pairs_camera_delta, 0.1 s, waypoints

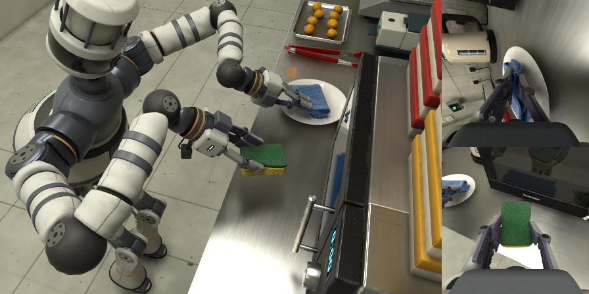R 70 17 779, 77 38 51, 8 73 -67, 52. L 227 -117 999, 89 29 36, -46 61 64, 9. Camera 711, 0 -66 -75

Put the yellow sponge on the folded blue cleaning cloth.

R: position x=+4 y=-11 z=+5 rotation rx=+0.3 ry=-1.5 rz=-2.5 grip=-2 | L: position x=-2 y=+4 z=+1 rotation rx=+1.0 ry=+0.6 rz=-0.4 grip=+21
